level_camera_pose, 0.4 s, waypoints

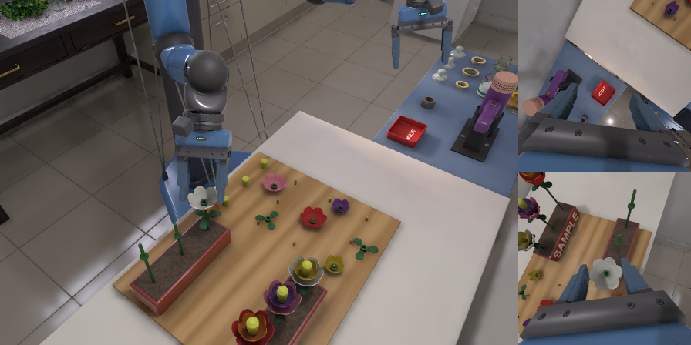R -105 547 486, -6 82 -57, -99 0 11, 58. L 374 458 825, 18 95 -25, -96 23 19, 94. Base. Camera 711, 0 71 71, 100 0 0
R474637371494582443401500511058 L593614456518595475404523519094 B500500500

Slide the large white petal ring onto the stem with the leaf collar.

R474640371494582443401500511056 L594614456
